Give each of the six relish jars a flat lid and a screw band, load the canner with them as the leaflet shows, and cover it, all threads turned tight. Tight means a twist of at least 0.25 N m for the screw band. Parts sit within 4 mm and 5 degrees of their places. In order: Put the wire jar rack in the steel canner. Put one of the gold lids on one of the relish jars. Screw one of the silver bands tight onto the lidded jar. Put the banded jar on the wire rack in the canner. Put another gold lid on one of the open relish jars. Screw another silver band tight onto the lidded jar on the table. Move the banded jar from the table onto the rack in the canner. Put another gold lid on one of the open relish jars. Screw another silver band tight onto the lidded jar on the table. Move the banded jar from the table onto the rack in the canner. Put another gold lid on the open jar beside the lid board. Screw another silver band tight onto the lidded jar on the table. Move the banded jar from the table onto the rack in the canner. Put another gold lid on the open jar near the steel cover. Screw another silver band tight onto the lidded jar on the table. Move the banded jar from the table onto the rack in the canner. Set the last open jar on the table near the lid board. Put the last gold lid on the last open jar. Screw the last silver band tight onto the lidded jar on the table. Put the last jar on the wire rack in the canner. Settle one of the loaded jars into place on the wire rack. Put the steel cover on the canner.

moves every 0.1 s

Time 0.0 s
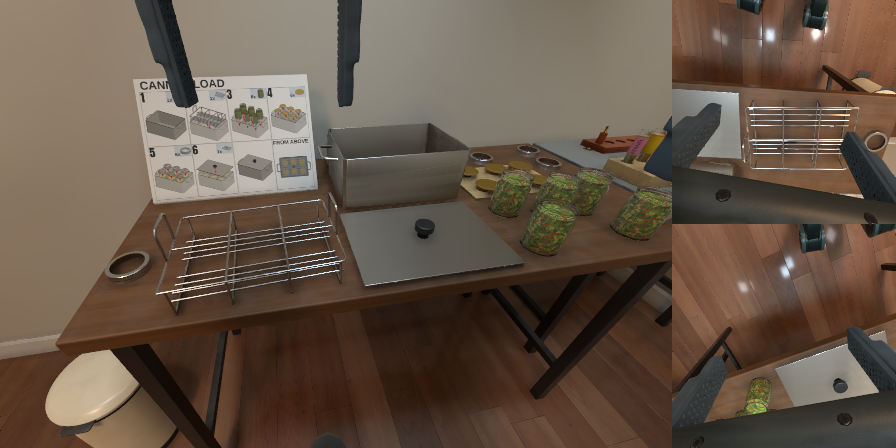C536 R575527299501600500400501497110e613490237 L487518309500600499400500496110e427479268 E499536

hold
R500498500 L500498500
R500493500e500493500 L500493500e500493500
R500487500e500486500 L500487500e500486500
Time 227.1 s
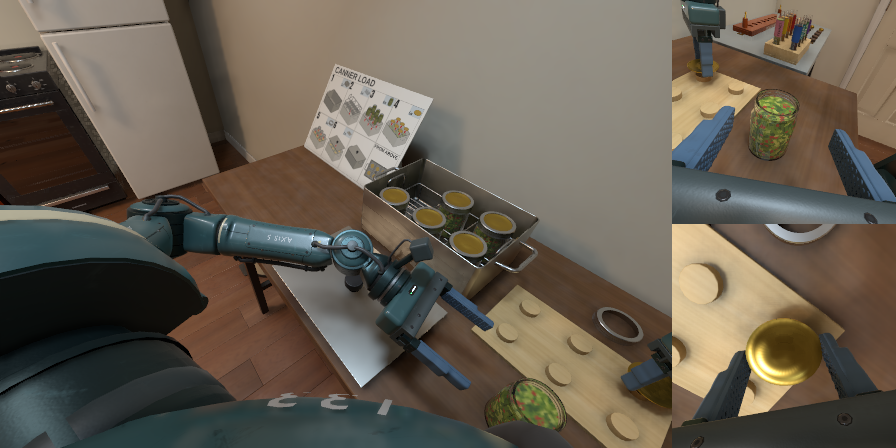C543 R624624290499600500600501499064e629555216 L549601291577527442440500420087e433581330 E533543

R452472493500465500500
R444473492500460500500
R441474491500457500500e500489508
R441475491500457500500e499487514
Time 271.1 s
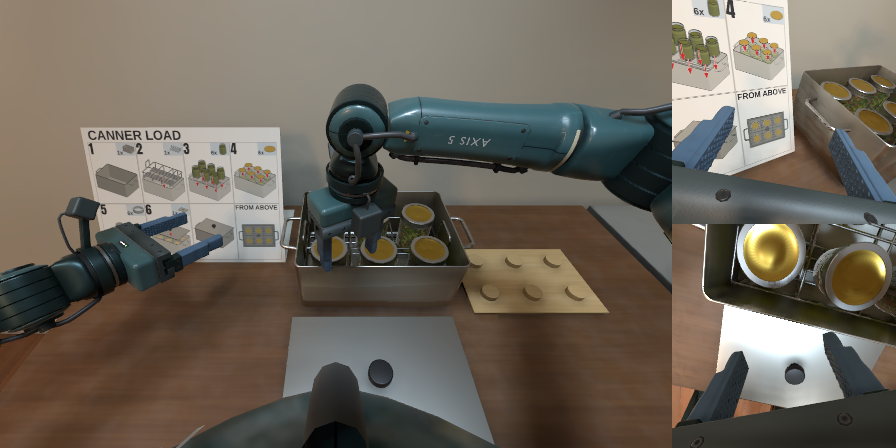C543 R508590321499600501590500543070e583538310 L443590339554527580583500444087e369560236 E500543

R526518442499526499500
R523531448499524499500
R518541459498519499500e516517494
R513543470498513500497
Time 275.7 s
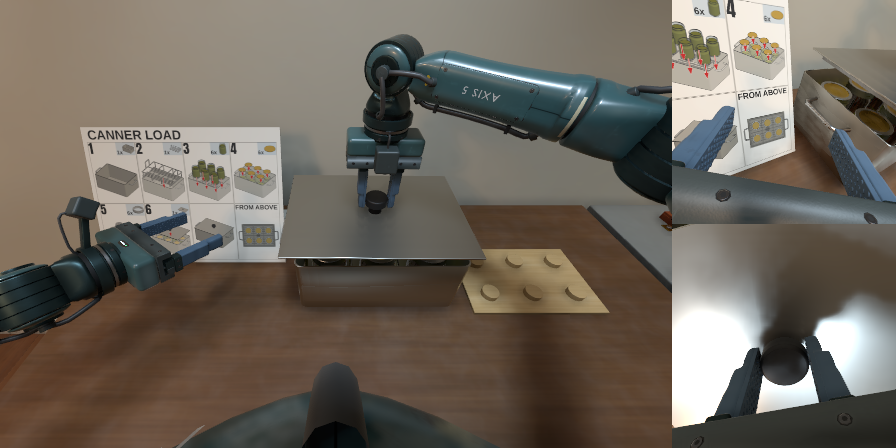C543 R518584352500600499600500502039e581536310 L443590339554527580583500444087e369560236 E500543

R499499521
R500499509
R500498503501501500500
hold
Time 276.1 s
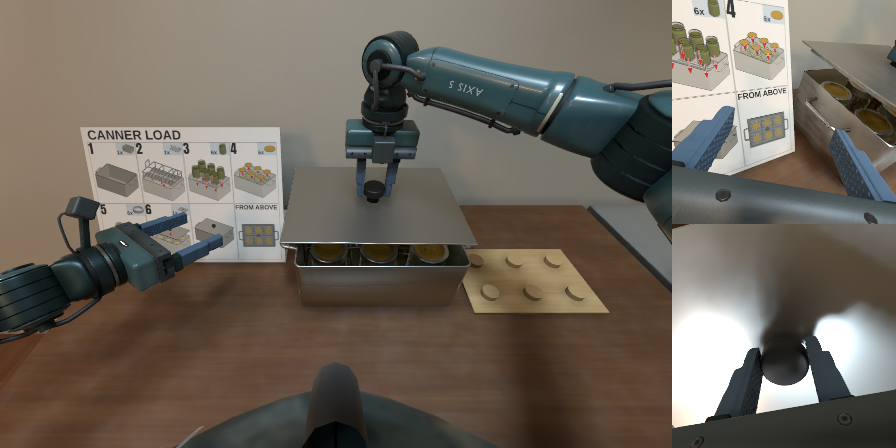C543 R518584358500600500600500501039e578536311 L443589339554527580583500444087e369560236 E500543

hold
R502503498499500501500
R503508497497499502500
R505514496496499502500
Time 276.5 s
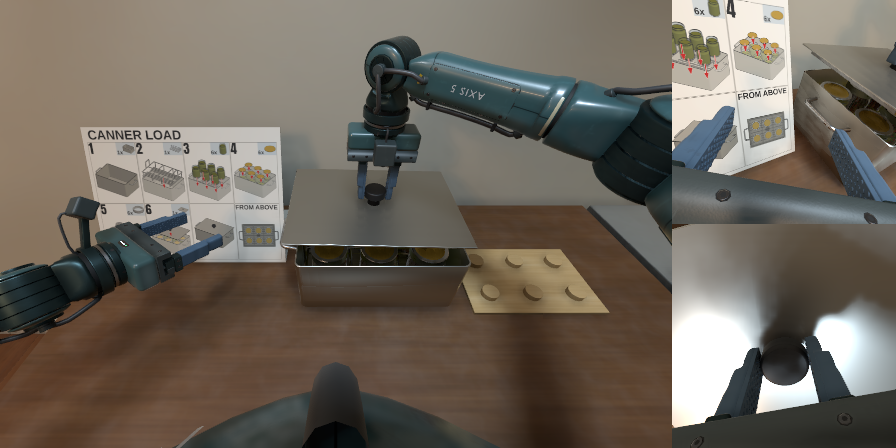C543 R519586357498600498600502501039e579537311 L443589339554527580583500444087e369560236 E500543

R506517496496499503500
R504516497
R503511499
R503505502
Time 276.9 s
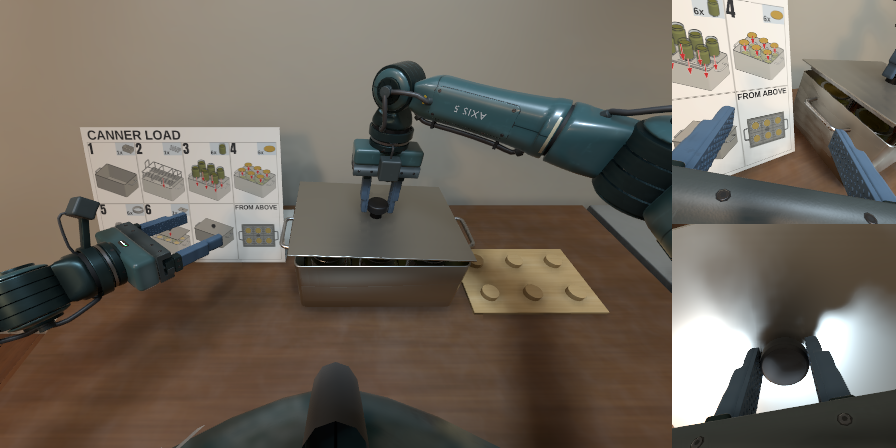C543 R521593356496600494600504502039e581541311 L443590339554527580583500444087e369560236 E500543

R504501504
R504498504
R504498504
R502501503502500499500
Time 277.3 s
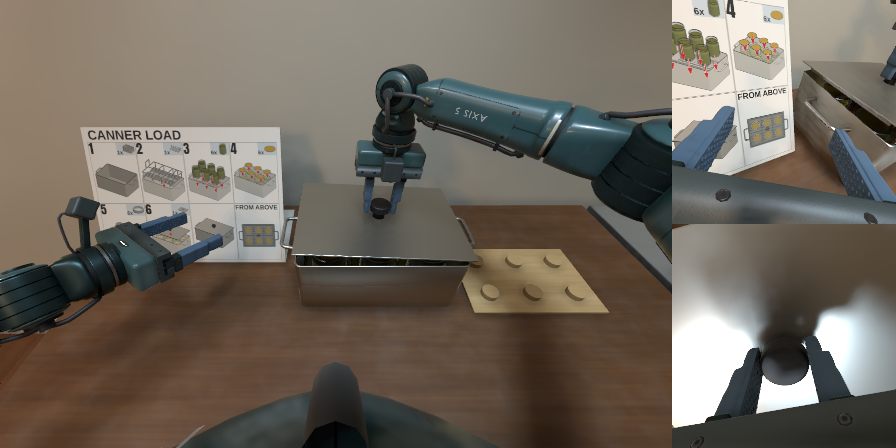C543 R522594357496600493600504502039e581542311 L443589339554527580583500444087e369560236 E500543

R501504502504500498500
R501506502504500497500
R501505502504500498500
R500504502503500498500
